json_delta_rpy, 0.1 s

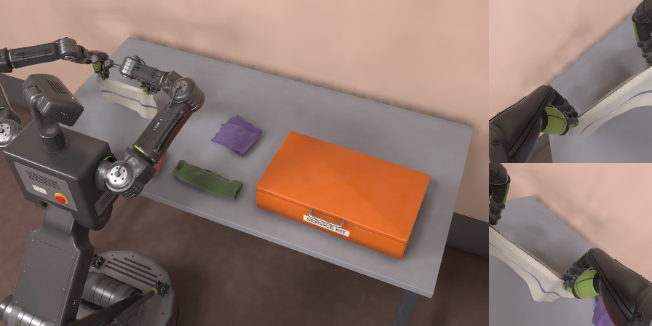R 525 14 188, 4 4 -100, 100 7 4, 0, tips 15 38 125, 21 52 126, 5 51 125, -13 47 122, -28 49 109. L 529 217 188, 5 -5 -100, -99 9 -5, 0, tips 15 -38 125, 21 -52 126, 4 -52 126, -12 -47 122, -28 -49 110. Base. Camera -788 -1031 1562, 60 30 -74, 42 -91 -2

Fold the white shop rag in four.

{"right": {"position": {"x": -12.8, "y": 5.9, "z": 0.2}, "rotation": {"roll": -0.1, "pitch": 0.2, "yaw": 0.2}}, "left": {"position": {"x": -13.2, "y": 6.1, "z": 0.0}}}
